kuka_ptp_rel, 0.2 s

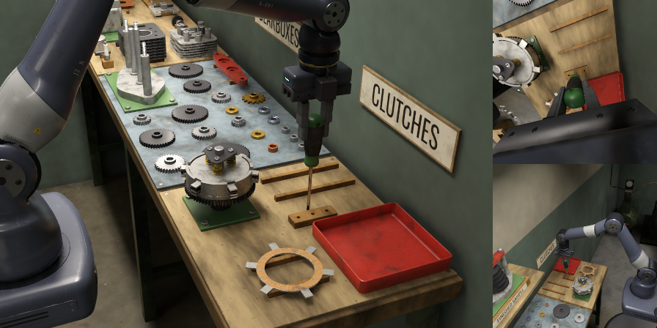R joints -2 42 65 0 73 -86, 592 18 180, -1 -1 -100, 100 -3 -1, 31. Torso joints 478. Base. Camera 83 -880 715, 33 79 -51, 92 -39 0

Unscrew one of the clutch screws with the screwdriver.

PTP_REL {A1 0.04, A2 -2.14, A3 -2.84, A4 -0.03, A5 4.65, A6 16.58}
GRIP(21.3)
